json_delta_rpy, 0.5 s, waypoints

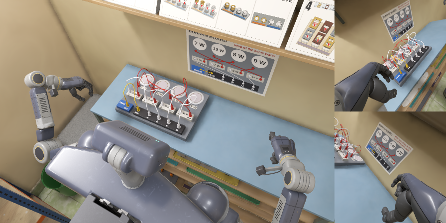R 422 -337 243, 31 15 -94, 85 40 34, 41, tips 15 8 117, 15 85 118, 7 44 74, -10 40 66, -21 39 59. L 309 505 250, 4 -24 -97, -92 38 -13, 26, tips 15 -27 125, 24 -68 125, 6 -67 126, -10 -40 66, -21 -39 60. Base. Camera -108 -265 1202, 44 33 -83, 48 -87 -9

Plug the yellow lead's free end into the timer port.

{"done": true}
